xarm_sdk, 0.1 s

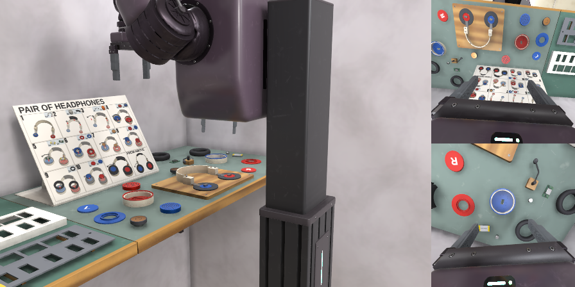R 434 -502 116, 0 11 -99, 89 46 5, 110. L 440 -58 341, 0 0 -100, 0 100 0, 110. Base. Camera -443 804 375, 55 -81 -20, -83 -56 -1
right.set_servo_cartesian([433.7, -501.9, 115.5, 177.3, -5.5, 117.5])
right.set_gripper_position(850)
left.set_servo_cartesian([439.7, -57.6, 341.3, 179.8, -0.1, -180.0])
left.set_gripper_position(850)
base.move(0.0, 0.0, 0.0)

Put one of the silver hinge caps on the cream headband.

right.set_servo_cartesian([440.6, -510.8, 121.4, 178.5, -3.4, 115.4])
left.set_servo_cartesian([440.0, -57.6, 341.2, 179.8, -0.2, -180.0])
base.move(0.0, -0.1, 0.0)
